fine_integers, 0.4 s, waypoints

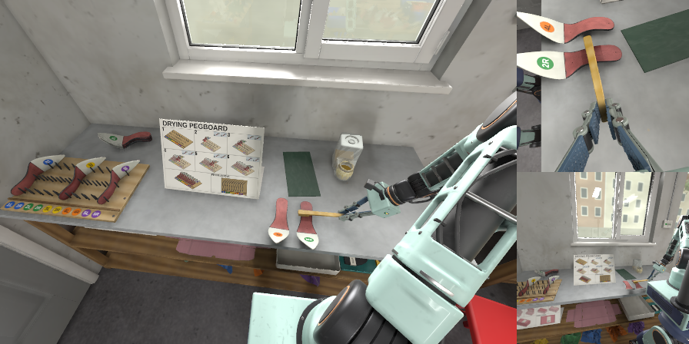R 433 -140 50, 7 53 -84, 100 0 9, 13. Base. Head 6 49. Camera -2 145 756, 66 7 -75, 10 -99 0
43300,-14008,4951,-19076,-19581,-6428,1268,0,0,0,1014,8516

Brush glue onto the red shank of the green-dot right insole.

43177,-19353,4909,-19086,-19633,-6385,913,-1,-2,0,982,8502
